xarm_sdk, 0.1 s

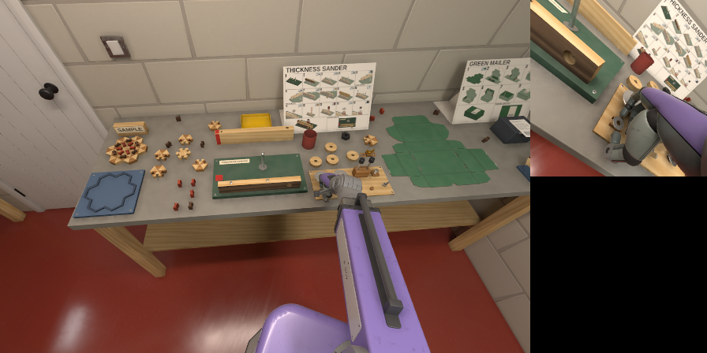R 614 159 10, 0 0 -100, 91 41 0, 14, tips 17 24 104, 17 70 105, 6 36 86, -9 32 78, -19 32 70. Base. Camera 26 196 829, 57 20 -80, 33 -94 0
arm.set_servo_cartesian([613.7, 158.6, 9.6, 180.0, 0.1, 114.4])
arm.set_gripper_position(126)
arm.move_thumb(17.0, 24.4, 103.6)
arm.move_index(17.5, 70.3, 105.1)
arm.move_middle(5.9, 36.0, 86.4)
arm.move_ring(-9.0, 31.5, 77.9)
arm.move_little(-18.7, 32.0, 70.2)
base.move(0.0, 0.0, 0.0)

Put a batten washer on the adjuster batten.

arm.set_servo_cartesian([613.8, 158.6, 9.6, 180.0, 0.1, 114.4])
arm.set_gripper_position(61)
arm.move_thumb(17.0, 29.3, 103.6)
arm.move_index(17.5, 65.4, 105.1)
arm.move_middle(5.8, 36.1, 86.6)
arm.move_ring(-9.1, 31.5, 77.4)
arm.move_little(-18.2, 32.1, 70.6)
base.move(0.2, -0.1, 0.0)
